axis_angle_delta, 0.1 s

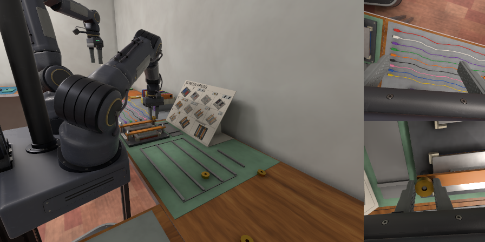R 498 171 68, 0 0 -100, -98 21 0, 27. L 321 482 365, 0 0 -100, 0 100 0, 110. Base. Camera -60 -624 408, 66 66 -35, 72 -69 4

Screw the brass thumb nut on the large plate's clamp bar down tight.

right position: 0.0 0.0 0.0; rotation: 0.00 0.00 -1.00 28.5; gripper: 2.1
left position: 0.0 0.0 0.0; rotation: 0.66 -0.75 -0.05 0.1
base: 0.0 0.0 0.0
